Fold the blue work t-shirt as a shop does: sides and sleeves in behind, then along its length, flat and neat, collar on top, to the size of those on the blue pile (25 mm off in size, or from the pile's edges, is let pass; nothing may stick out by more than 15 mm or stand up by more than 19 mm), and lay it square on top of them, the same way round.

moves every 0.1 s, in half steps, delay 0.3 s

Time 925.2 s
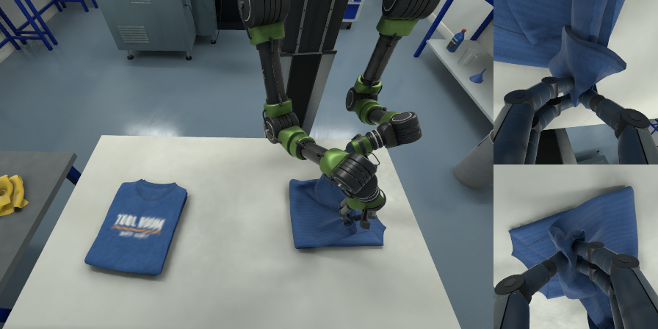C555 R579672322500600500402500520003t500484644i512504647m488504647e528651398 L579672370462593501409463479000t500510644i512492646m488494646e619664451

hold
hold
hold
hold
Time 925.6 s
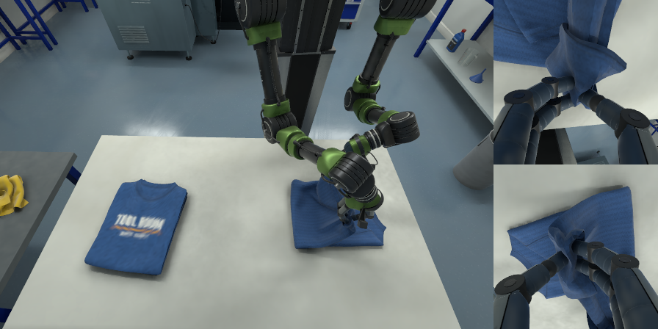C555 R578672322500600500402500520003t500484644i512504647m488504647e528651398 L578672370463593501409464479000t500510644i512492646m488494646e618664451

hold
hold
hold
hold
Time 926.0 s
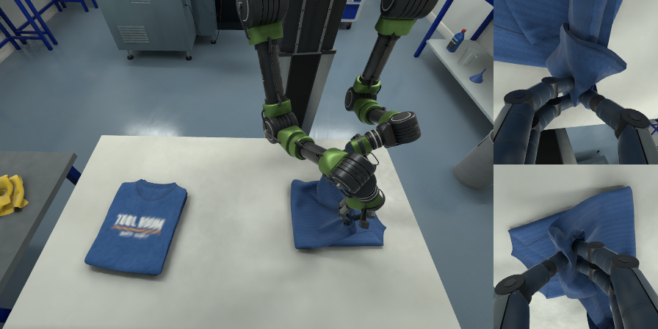C555 R578672322500600500402500520003t500484644i512504647m488504647e528651398 L579672370462593501409463479000t500510644i512492645m488494646e618664451

R502500501 L502500501
R504502502 L504502502
R508506501499500502500 L507508503499500502500
R514510504 L512512503
R521516502498500504500 L520518504498500504500
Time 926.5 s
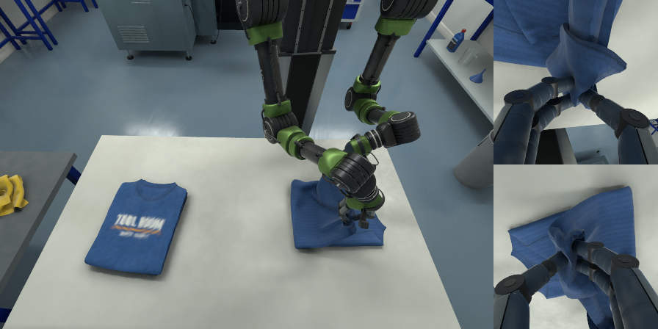C555 R578672322500600500402500520003t500484644i512504647m488504647e528651398 L579672370463593501409463479000t500510644i512492646m488494646e618664451

R527520503 L525522502498498504500
R532526503498500504500 L532528503498498506500
R535530504498500504500 L534530502498498506500
R538534503498500506500 L536532502498500506500
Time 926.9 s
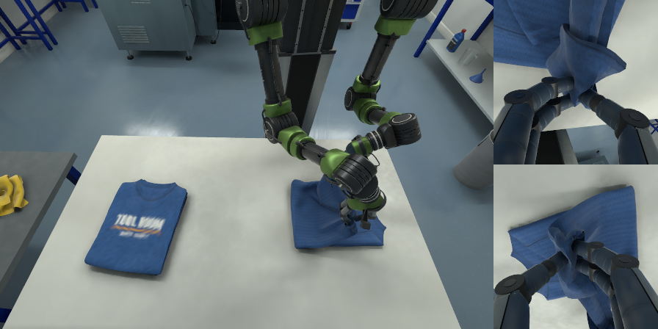C555 R580674322499600499402499520003t500484644i512504647m488504647e529651398 L580674370462592501410463480000t500510644i512492645m488494646e619664452

R540534504498500506500 L538534503498500506500
R540534504498500506500 L538536503498500506500
R538534503498500506500 L538534503497498507500
R538534503 L538534503
